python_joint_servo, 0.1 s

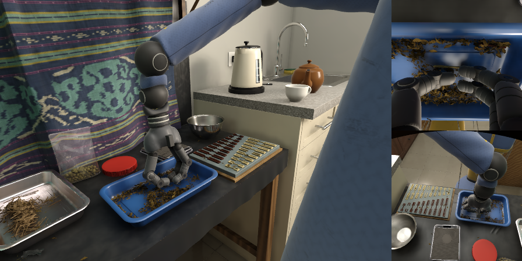R joints 106 6 -118 106 -62 17 -93, 601 107 11, -17 -3 -99, 20 -98 0, 4, tips 0 -14 159, 15 12 160, -15 12 160. Torso joints 566. Base. Camera 49 311 385, 83 -45 -34, -49 -87 -4
arm.servo_j([1.845, 0.106, -2.055, 1.855, -1.075, 0.305, -1.626])
arm.gripper.move(0.004)
arm.move_thumb(0.000, -0.014, 0.159)
arm.move_index(0.015, 0.012, 0.160)
arm.move_middle(-0.015, 0.012, 0.160)
torso.move(0.566)
base.move(0.000, 0.000, 0.000)

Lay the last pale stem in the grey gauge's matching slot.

arm.servo_j([1.843, 0.123, -2.053, 1.893, -1.074, 0.292, -1.607])
arm.gripper.move(0.005)
arm.move_index(0.015, 0.015, 0.161)
arm.move_middle(-0.015, 0.013, 0.160)
